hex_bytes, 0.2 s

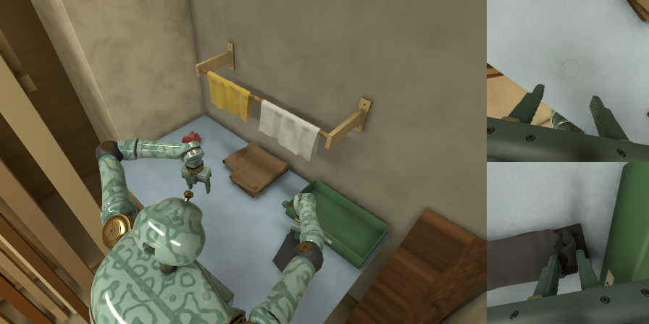R 214 1116 677, -1 100 -3, 50 3 87, 26. L -208 938 793, 0 100 0, 95 0 -30, 70. Base. Camera 1158, -2 70 71, 100 2 0

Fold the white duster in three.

7FE84572F7D180E7FEBCC8008008008008008005C5800800800
